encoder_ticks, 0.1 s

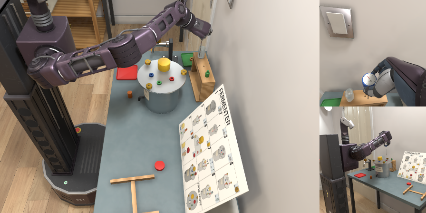R joints 112 10 -102 69 -103 55 -80, 655 86 1082, 20 54 -82, 94 -34 0, 21, tips 12 16 104, 13 61 105, 5 38 53, -9 34 48, -18 34 44. Torso joints 585. Base. Camera 453 -858 1722, 2 65 -76, 100 -2 1
3323,2162,890,2831,875,2676,1138,21,12,16,104,13,61,105,5,38,53,-9,34,48,-18,34,44,585,0,0,2048

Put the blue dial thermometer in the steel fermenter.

3366,2282,910,3014,911,2667,1101,6,13,28,102,14,49,102,5,38,53,-9,34,47,-18,34,44,585,0,0,2048
